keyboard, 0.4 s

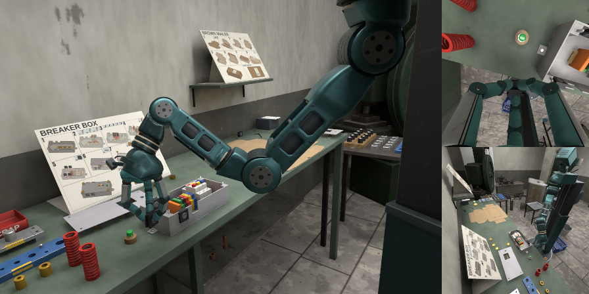R -191 330 632, 2 100 -2, 80 0 61, 15, tips 0 -14 151, 11 6 150, -17 10 153. Base. Camera 433, -1 27 96, 100 6 0

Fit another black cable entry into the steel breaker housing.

> d54 r11 w71 k1 e8 l1 x15
